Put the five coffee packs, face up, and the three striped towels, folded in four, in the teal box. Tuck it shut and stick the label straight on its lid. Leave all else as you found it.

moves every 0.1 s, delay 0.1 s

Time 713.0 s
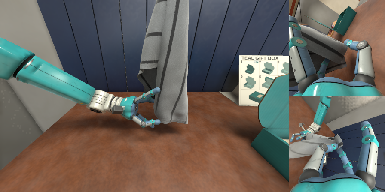C528 R521463319416547527516473595000t500495622i575500622m500505622r424500622e625443263 L512552313597507478477527407053t500533623i596500608m500467623r404500608e420497292 E500528

hold
hold
hold
hold
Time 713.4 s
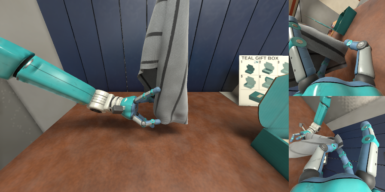C528 R521463319416547527515473595000t500495622i575500622m500505622r424500622e625443263 L512552313597507478477527407053t500533623i596500608m500467623r404500608e420497292 E500528

hold
hold
hold
hold
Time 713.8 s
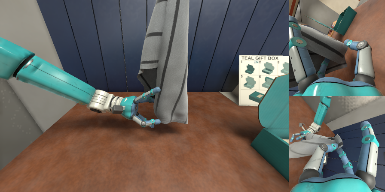C528 R521463319416547527515473595000t500495622i575500622m500505622r424500622e625443263 L512552313597507478477527407053t500533623i596500608m500467623r404500608e420497292 E500528

hold
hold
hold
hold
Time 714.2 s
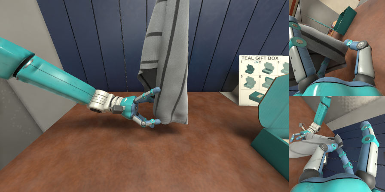C528 R521463319416547527515473595000t500495622i575500622m500505622r424500622e625443263 L512552313597507478477527407053t500533623i596500608m500467623r404500608e420497292 E500528

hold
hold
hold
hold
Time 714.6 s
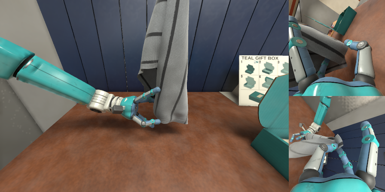C528 R521463319416547527515473595000t500495622i575500622m500505622r424500622e625443263 L512552313597507478477527407053t500533623i596500608m500467623r404500608e420497292 E500528

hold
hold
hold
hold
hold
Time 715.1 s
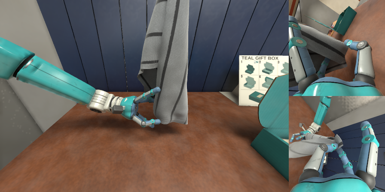C528 R521463319416547527515473595000t500495622i575500622m500505622r424500622e625443263 L512552313597507478477527407053t500533623i596500608m500467623r404500608e420497292 E500528

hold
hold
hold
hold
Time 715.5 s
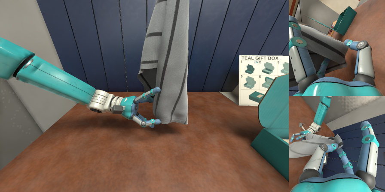C528 R521463319416547527516473595000t500495622i575500622m500505622r424500622e625443263 L512552313597507478477527407053t500533623i596500608m500467623r404500608e420497292 E500528

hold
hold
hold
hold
